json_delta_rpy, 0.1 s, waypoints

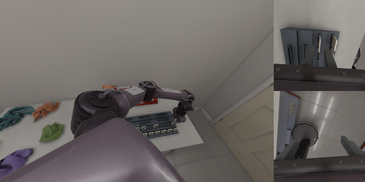R 398 -321 444, 0 0 -100, 0 -100 0, 110. L 557 183 113, 0 0 -100, -41 -91 0, 24. Base. Head 57 46. Camera 100 66 840, 37 58 -73, 84 -55 0

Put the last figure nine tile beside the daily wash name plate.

{"right": {"position": {"x": 0.3, "y": 0.3, "z": -0.1}, "rotation": {"roll": 0.0, "pitch": -0.1, "yaw": 0.0}}, "left": {"position": {"x": 0.0, "y": 0.0, "z": -25.0}, "rotation": {"roll": 0.0, "pitch": 0.1, "yaw": 0.0}}, "base": {"forward": 0.0, "left": 0.0, "turn_left": -0.1}, "head": {"pan": -0.1, "tilt": 0.0}}
